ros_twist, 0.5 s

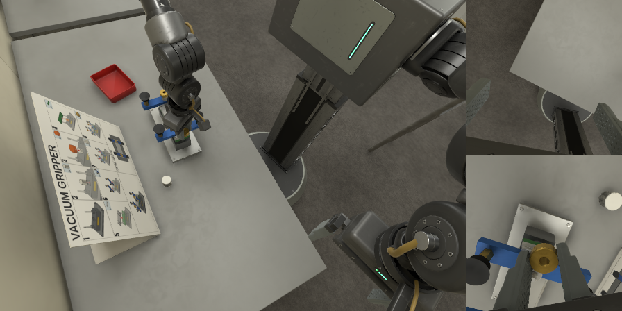R 487 -135 164, 0 0 -100, 96 29 0, 27. L 533 342 434, 0 0 -100, 0 -100 0, 110. Base. Camera 714 206 840, -38 -25 -89, -73 67 12

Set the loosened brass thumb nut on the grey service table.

right_twist: {linear: {x: -0.019, y: 0.073, z: -0.082}, angular: {x: 0.01, y: 0.00, z: -1.93}}
right_gripper: {position: 0.018}
left_twist: {linear: {x: 0.000, y: 0.000, z: 0.000}, angular: {x: 0.00, y: 0.00, z: 0.00}}
left_gripper: {position: 0.110}
cmd_vel: {linear: {x: 0.000, y: 0.000}, angular: {z: 0.000}}
